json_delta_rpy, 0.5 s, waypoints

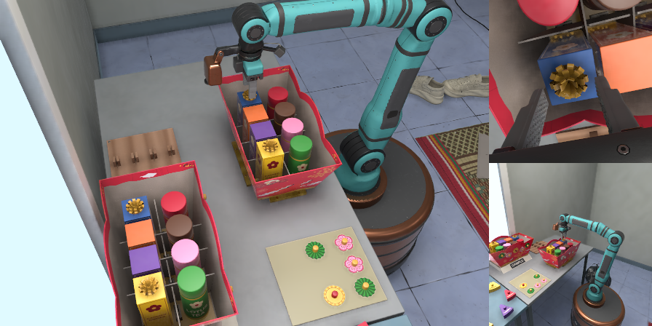R 498 -149 206, 0 0 -100, 35 94 0, 50. Base. Camera 1160 734 1188, -38 -51 -77, -81 59 1

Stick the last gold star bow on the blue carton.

{"arm": {"position": {"x": 0.0, "y": 0.3, "z": 0.6}, "rotation": {"roll": 0.0, "pitch": 0.1, "yaw": 0.0}, "grip": 0.08}, "base": {"forward": 0.1, "left": 0.0, "turn_left": 0.0}}
